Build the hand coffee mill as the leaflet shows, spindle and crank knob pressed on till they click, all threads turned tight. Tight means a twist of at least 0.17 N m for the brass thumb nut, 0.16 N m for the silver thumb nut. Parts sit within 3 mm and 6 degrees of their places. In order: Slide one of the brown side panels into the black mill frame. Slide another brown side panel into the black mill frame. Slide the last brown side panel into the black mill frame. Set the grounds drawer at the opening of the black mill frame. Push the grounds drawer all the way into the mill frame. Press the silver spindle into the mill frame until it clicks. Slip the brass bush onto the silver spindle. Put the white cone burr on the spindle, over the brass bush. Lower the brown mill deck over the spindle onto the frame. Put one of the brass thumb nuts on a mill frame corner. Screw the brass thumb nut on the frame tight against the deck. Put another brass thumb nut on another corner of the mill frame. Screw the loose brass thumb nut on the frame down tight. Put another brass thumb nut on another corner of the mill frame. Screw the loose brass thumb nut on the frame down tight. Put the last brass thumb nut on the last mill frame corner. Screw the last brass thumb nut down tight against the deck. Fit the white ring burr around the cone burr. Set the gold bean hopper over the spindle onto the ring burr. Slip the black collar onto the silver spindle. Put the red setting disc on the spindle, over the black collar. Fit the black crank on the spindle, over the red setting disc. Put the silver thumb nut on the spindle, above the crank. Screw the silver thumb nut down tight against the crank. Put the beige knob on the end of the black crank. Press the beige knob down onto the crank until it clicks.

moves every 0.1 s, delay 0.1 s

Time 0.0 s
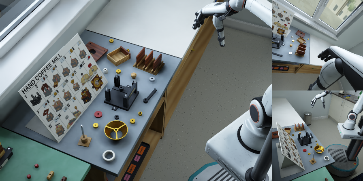C548 R586775585500600500437500577136t521485675i530648677m506649678r482650673l460647646e634693465

hold
R500502500
R500508500e500508500
R500515499e500517500
R501521499e500521500
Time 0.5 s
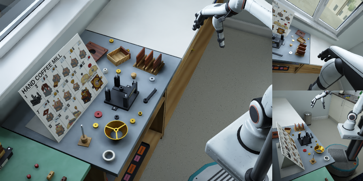C548 R585779585500600499437501577136t521485675i530648677m506649678r482650673l460647646e634697465

R501525500e500520501
R500524500e500520501
R500521500e500520500
R501519500e500520500
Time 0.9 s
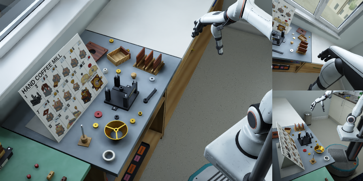C548 R585790585500600499437501577136t521485675i530648677m506649678r482650673l460647646e634706465

R501518500e500520500
R500519500e500520500
R500520500e500520500
R500519500e500520500
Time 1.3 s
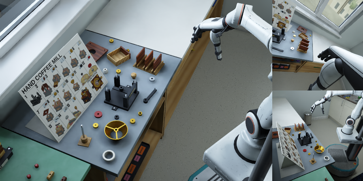C548 R585799585500600499437501577136t521485675i530648677m506649678r482650673l460647646e634715465

R500514500e500520499
R500507500e500515498
hold
R501500499
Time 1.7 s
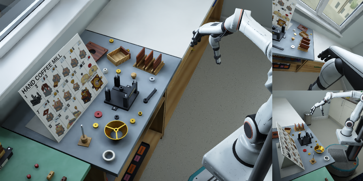C548 R585802586500600500437500577136t521485675i530648677m506649678r482650673l460647646e634721465

hold
hold
R500500500
B504496500
B513487500
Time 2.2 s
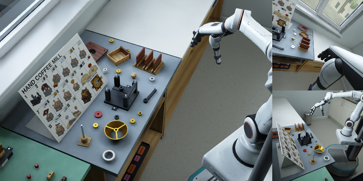C548 R586803585500600500437500577136t521485675i530648677m506649678r482650673l460647646e634721465

B523477500
B529472500
B526476500
B515486500
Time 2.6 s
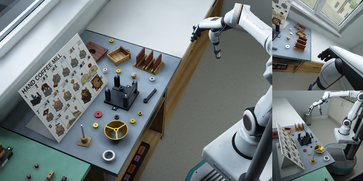C548 R587803600500600500437500577136t521484675i530648677m506649678r482650673l460647646e636721480

hold
hold
hold
hold
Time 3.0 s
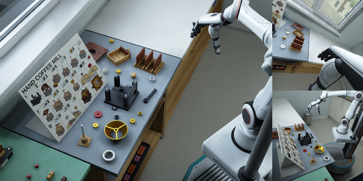C548 R587802602500600499437501577136t521484675i530648677m506649678r482650673l460647646e636721482

hold
hold
hold
hold
Ri501500500r500489502l500498501
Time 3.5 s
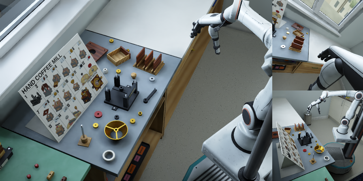C548 R587803603500600499437501577136t521484675i530648677m506649678r482650673l460647646e636721482

Ri502500500m502500500r500447494l502472509
Ri503500500m503500500r502413457l508428497
Rr504429429l510415458
Rr502470434l506447433
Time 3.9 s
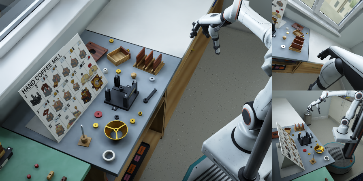C548 R587803603500600499437501577136t521484675i533648677m508649678r484561628l468570638e636721482

Rr501496467l502485452
Rl500501479
Rr500500497l501501494
R499500500t500505501i501492501m500494500l501501495
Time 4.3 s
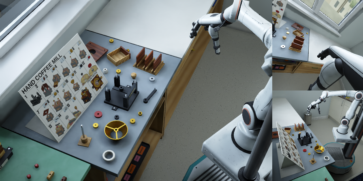C548 R587803603500600500437501577136t521484675i533648677m509649678r485557595l469555587e636721482

R498500500t500511501i501486501m500489500
R495500500501499501500t500512501i500487500m500488500
R491501499501498501500t500513500i500489500m500488500
R488502499501497501500t500512500i500488500m500488500
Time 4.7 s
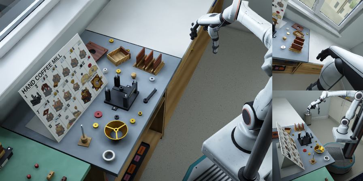C548 R584803603499600500435499576113t522499677i534631678m508635678r485557594l470556585e636721482

R485502499502497501500t500512500i500488500m500488500
R482503499502497502500t500513500i500489500m501488500
R479503499502496502500t500512500i500488500m501488500
R477503499502495502500t500510500i500488500m500488500
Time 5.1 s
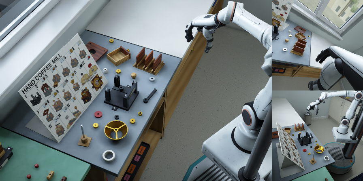C548 R576804602498600503431496573081t522515677i534616678m509619678r485557594l470556585e636720484

R476503499503495503500t500510500i500488500m500488500
R476504499503495503500t500510500i500488500m500488500
R477504499502496503500t500509500i500488500m500488500
R476503499502496503500t500509500i500488500m500488500
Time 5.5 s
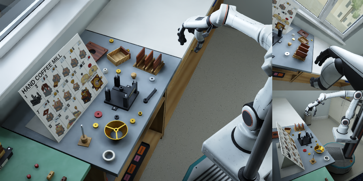C548 R565806602494600506426492567052t522527677i534599678m509603678r485557594l470556585e636720488

R476503499502495503500t500510500i500489500m500488500
R476503499502495504500t500510500i500494500m500494500
R476503499502495504500t500511500i500497500m500495500
R477503499502496503500t500503499i500497499m500497499
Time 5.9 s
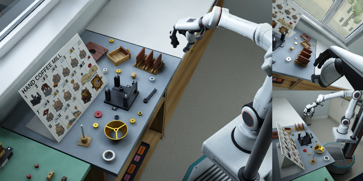C548 R554808602490599508422487561029t522540677i534589678m509592678r485557594l470556585e634720492

R477504499502496503500t501514496i499491498m499490497r500501497l500500497
R477503499503495504500t500503500i499500500m500498500r501500500l501500500
R476503499502495504500t500508498i499497499m500497499r500500499l500500499
R476503499502495503500t499494502i501505501m500503502r500500502l500500502
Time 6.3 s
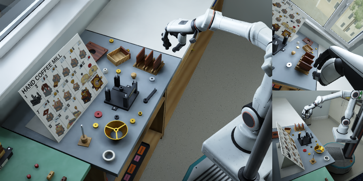C548 R543809601485598510418482555017t522548675i533585677m509586677r486557593l470555584e632719496

R477503499502496503500t499497501i501503501m500502501l500500501
R480503499502496504500
R482502500502496503500
R486502500501497503500
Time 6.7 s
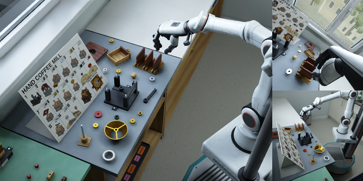C548 R533811601481598512416478549022t521545676i534588678m509588678r486557594l469555585e629720501

R490504499
R494504499500499502500
R497504500501499501500
R500504500
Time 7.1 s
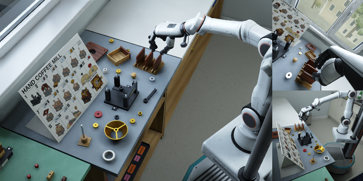C548 R530813601479597512415476547022t521545676i534588678m509588678r486557594l469555585e628720503

R500503499
hold
R501500500
R501500500
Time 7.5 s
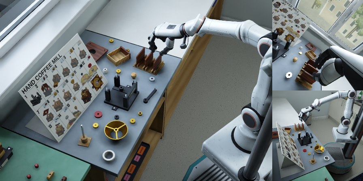C548 R530814601479597512415476547022t521545676i534588678m509588678r486557594l469555585e627720503

hold
R501500499
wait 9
R501499499
hold
hold
hold
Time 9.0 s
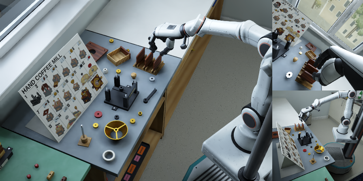C548 R530814601479597512415476547022t521545676i534588678m509588678r486557594l469555585e628720503

R501504500
R502510500
R503517500
R503522501
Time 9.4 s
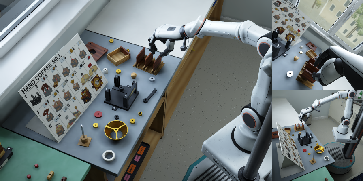C548 R530819601479597512415476547022t521545676i534588678m509588678r486557594l469555585e627720505

R502521501
R501517500
R501511500
R501507500
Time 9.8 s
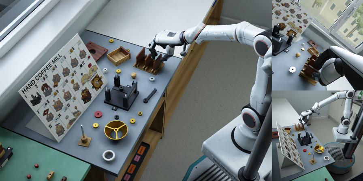C548 R531827601479597512415476547022t521545676i534588678m509588678r486557594l469555585e624721508

R501503499
hold
hold
Rt500502501i500497500m500497500
Rt500504501i500494500m500495500
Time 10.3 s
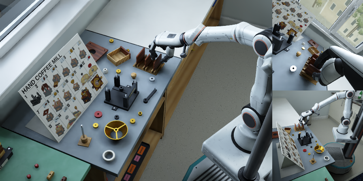C548 R531828601479597512415476547022t521545676i534588678m509588678r486557594l469555585e624721508

Rt500505500i500494500m500495500
Rt500506500i500494500m500495500
Rt500506500i500494500m500495500
Rt500505500i500494500m500495500
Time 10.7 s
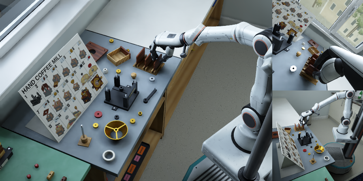C548 R531828601479597512415476547009t521551677i534581678m509581678r486557594l469555585e624721508

Rt500506500i500494500m500495500
Rt500501499i500499499m500498500
Rt500506498i499496498m500498499r500500499l501500499
Rt501511496i498494497m500497497r500500496l501501496
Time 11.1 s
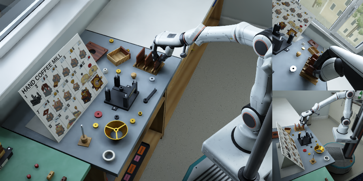C548 R531828601479597512415476547004t521552677i534577679m509578679r486557594l469555585e624721508

Rt501515495i498493497m500495497
Rr500500496l501501496
Rr500500496l501501497
Rr500500496l501501497
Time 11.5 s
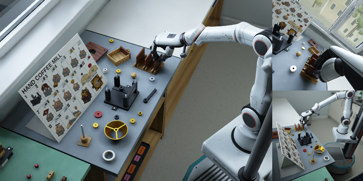C548 R531828601479597512415476547002t521554676i534577678m509578678r486557589l470557580e624721508

Rr500501496l500501497
R501498500r500501496l500501497
R502494499
R504488497499500500500t502513496r499501496l500501497
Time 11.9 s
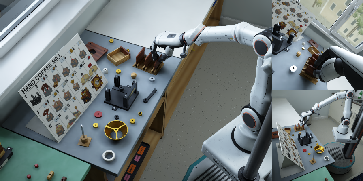C548 R531827601479597512415476547002t521554676i534577678m509578678r486558584l470558576e625721508

R502484494499500499500
R497482492499500498500
R489482488497499495500r500502498l500500499
R483483484496499493500
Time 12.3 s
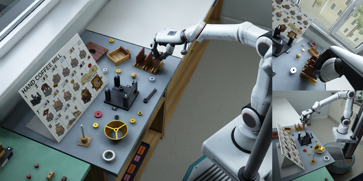C548 R530821598481598510415479547002t521554677i534577678m509578678r486559581l469559573e627720504

R480483482495499492500
R478481480495499492500
R476479479495499491500
R473478476494499490500
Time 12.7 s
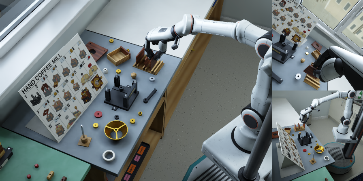C548 R522813589493600503412493547002t521554677i534577678m509578678r486560579l469559572e624720505

R469477473493498488500
R466479470493498487500
R464483469492498486500
R463488467492498486500
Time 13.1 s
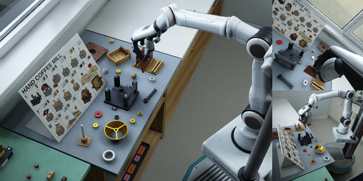C548 R509804576513599493412514545002t521554677i534577678m509578678r486560579l469559572e612723510

R462493466492498486500
R463497467492498486500
R465500469492498486500
R469501471493498488500
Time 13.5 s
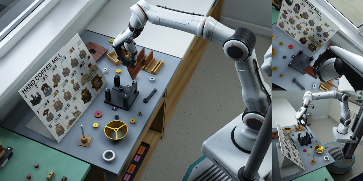C548 R493801561534592483417538540002t521554677i534577678m509578678r486560579l469559572e590733517

R476501478494498491500
R485500485496499494500
R492500492497499497500
R497499496498499498500
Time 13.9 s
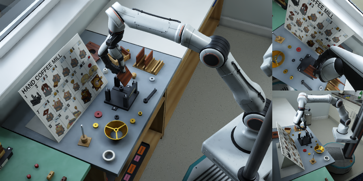C548 R484801552546586479422551535002t521554677i534577678m509578678r486560579l469559572e576743519

R500499498
R501499499i499494498m499494497r500501500
hold
R501499500
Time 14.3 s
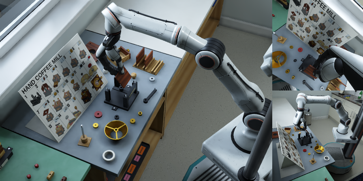C548 R483801551548585478422553534002t521554677i534577678m509578677r486561579l469559572e575745520

hold
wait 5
R502498500
hold
R502499500
